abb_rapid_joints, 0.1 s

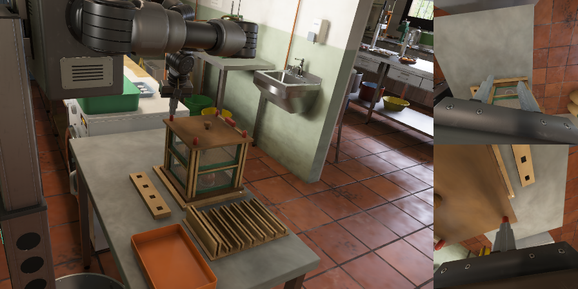R joints 85 -2 -101 101 -67 -13 115, 420 78 277, 6 24 -97, -97 25 0, 0. L joints 101 30 -120 98 -65 6 43, 536 254 306, 0 0 -100, 91 -41 0, 50. Torso joints 931. Base. Camera -183 -975 762, 56 70 -45, 81 -57 12
T_ROB_R: MoveAbsJ [85.1,-2.1,-101.4,100.7,-66.9,-13.1,114.7], vmax, fine, tool0;
T_ROB_R: g_MoveTo 0.0;
T_ROB_L: MoveAbsJ [100.9,30.3,-119.6,98.3,-64.9,5.7,42.8], vmax, fine, tool0;
T_ROB_L: g_MoveTo 50.2;
Set_torso [931.4];
Set_base [0.0,0.0,0.0];

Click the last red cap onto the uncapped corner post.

T_ROB_R: MoveAbsJ [84.6,-2.2,-101.7,100.2,-66.5,-13.5,114.2], vmax, fine, tool0;
Set_base [-0.1,0.0,0.0];
